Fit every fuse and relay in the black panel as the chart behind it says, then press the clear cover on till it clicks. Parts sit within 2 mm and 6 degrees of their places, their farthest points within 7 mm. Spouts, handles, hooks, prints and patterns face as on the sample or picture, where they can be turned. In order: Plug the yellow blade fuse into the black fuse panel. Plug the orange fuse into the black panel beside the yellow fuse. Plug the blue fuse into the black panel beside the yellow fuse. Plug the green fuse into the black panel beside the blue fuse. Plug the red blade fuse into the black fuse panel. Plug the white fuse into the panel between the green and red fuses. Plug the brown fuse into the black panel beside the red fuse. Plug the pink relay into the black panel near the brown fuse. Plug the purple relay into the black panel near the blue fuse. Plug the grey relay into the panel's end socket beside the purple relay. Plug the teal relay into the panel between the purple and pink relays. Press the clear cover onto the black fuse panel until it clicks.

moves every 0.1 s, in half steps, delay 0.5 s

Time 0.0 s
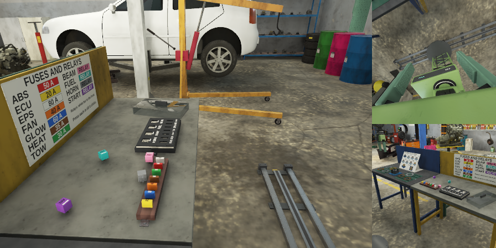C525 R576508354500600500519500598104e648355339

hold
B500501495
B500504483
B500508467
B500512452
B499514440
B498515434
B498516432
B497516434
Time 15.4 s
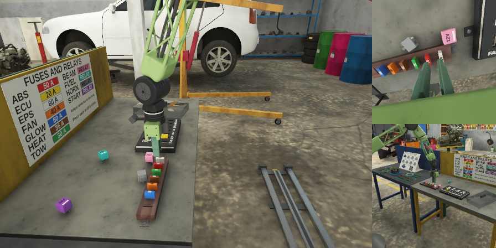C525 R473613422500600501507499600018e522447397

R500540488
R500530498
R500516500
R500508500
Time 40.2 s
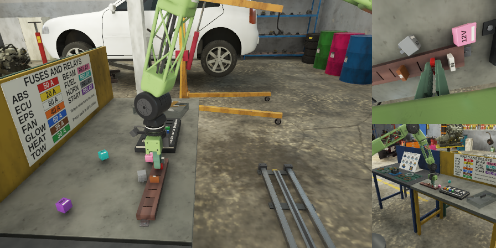C525 R473623421500600500507500600008e518456399

R505482615
R505498627
R505502629
R505500629
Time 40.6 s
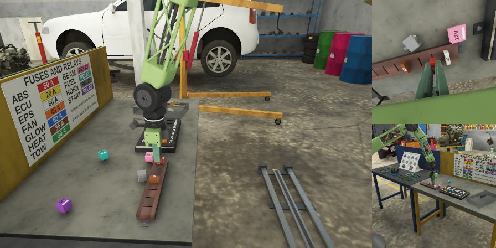C525 R473614425500600500507500600008e523448401

R506502631
R506500631
R505500629
R505502627
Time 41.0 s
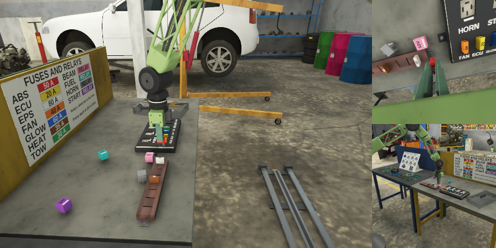C525 R474610450500600500507500600008e530452416

R504504625
R504512611
R505520586
R503528551
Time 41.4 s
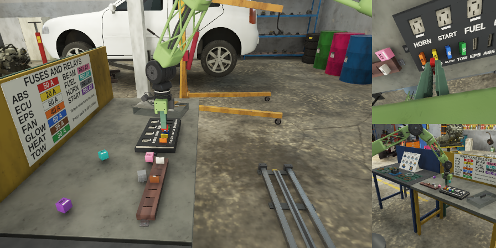C525 R476610478500600499507501600008e536462432

R500530520
R499524504
R500514500
hold
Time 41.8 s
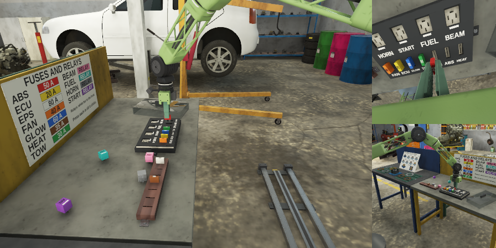C525 R477612504500600499507501600008e541475444

hold
hold
R498502498
R498506498
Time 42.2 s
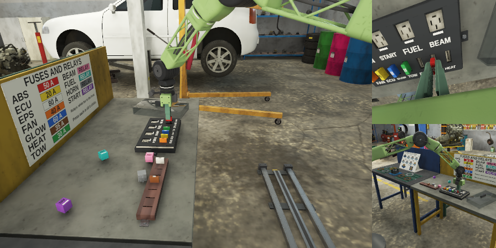C525 R477617508500600500507500600008e541480446

R500512498
R500518500
R500522500
R500524500
R500524498
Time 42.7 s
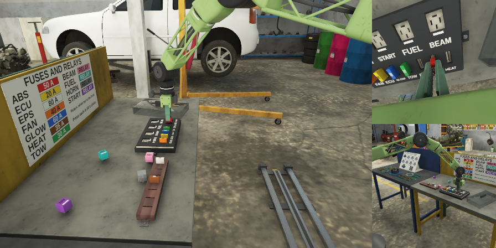C525 R477618508500600500507500600008e540480446

R500530498
R500534498
R502536498
R502534498
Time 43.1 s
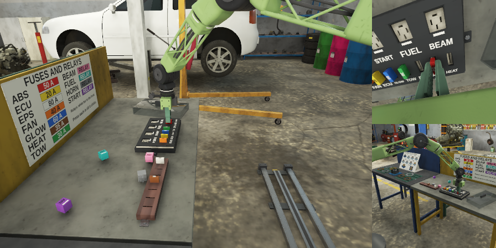C525 R477620508500600500507500600008e540482446

R502536498
R500530498
R500520498
R500514498
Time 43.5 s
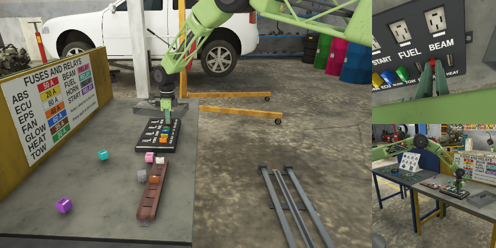C525 R477622508499600501507500600008e540484446

R502508498
R502504498
R500498498
hold
hold
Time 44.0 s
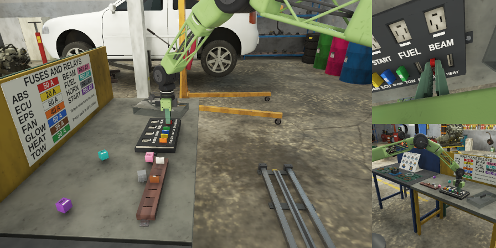C525 R477622508499600500507500600008e540484446

R500500500500500500500
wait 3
R500500500500500500510
hold
hold
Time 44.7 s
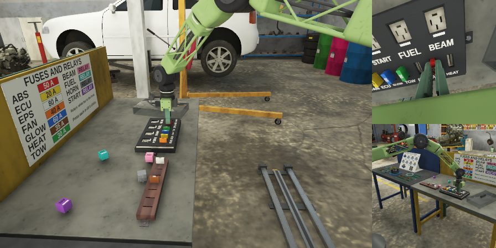C525 R477622508499600500507500600008e540483446

hold
R500492500
R500474498
R501460484
R499460449
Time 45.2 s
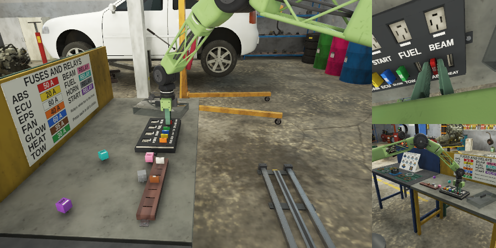C525 R477622508499600500507500600018e540483446

R495470414
R496484389
R496496379498500498500
R494500377
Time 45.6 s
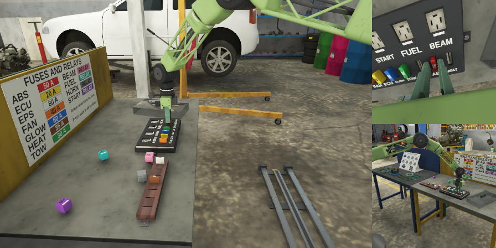C525 R477617507499600500507500600018e540479445

R494500377
R496498377
R496500377
R494500377
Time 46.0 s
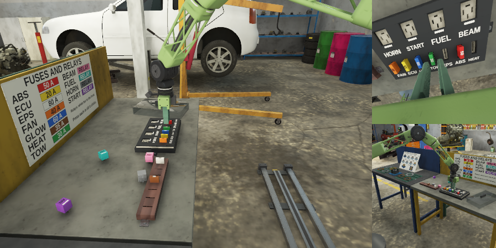C525 R476613485500600500507500600018e536465434

R496502379
R496506387
R497518408
R497532440
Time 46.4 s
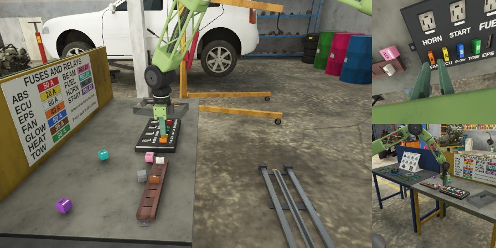C525 R475613461500600500507500600018e532457423

R500540469
R500538488
R499530496
R498518500
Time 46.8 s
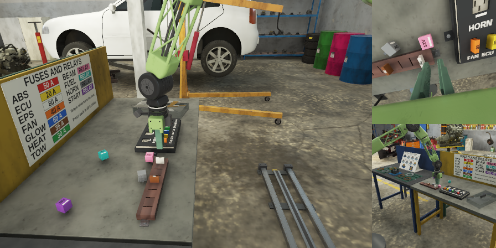C525 R474614434500600500507500600018e524451405

R500508500
hold
hold
R500502502
